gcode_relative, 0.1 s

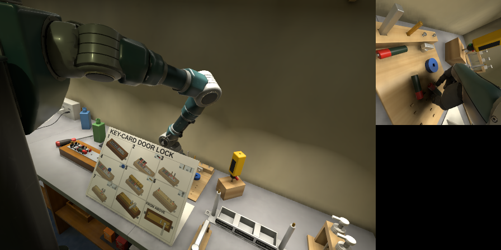R 260 -462 23, -34 6 -94, -21 -98 1, 11, tips 15 28 124, 15 66 125, 6 43 74, -10 40 66, -21 39 60. Base. Camera -395 -277 637, 88 -21 -42, -18 -98 11

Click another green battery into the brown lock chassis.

G91 G1 X0.0 Y0.0 Z0.0 A0.0 B0.0 C0.0 S5.1
M100 (thumb) 0.0 2.0 0.0
M100 (index) 0.0 -2.0 0.0
